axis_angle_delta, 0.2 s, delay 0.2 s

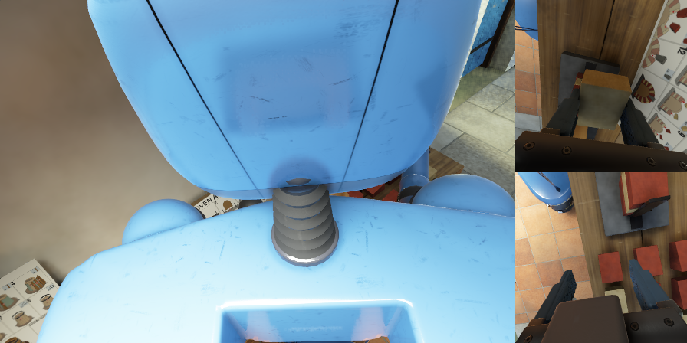R 608 -354 179, -15 20 -97, 81 59 -1, 78. L 406 128 204, 13 -12 -98, 77 64 3, 55. Base. Camera -161 -3 1194, 66 14 -74, 2 -99 -16

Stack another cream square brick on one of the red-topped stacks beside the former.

right position: 0.0 0.0 0.0
left position: 2.5 -7.5 -0.4; rotation: -0.72 -0.26 -0.64 5.7; gripper: 4.3
base: 0.0 0.0 0.0
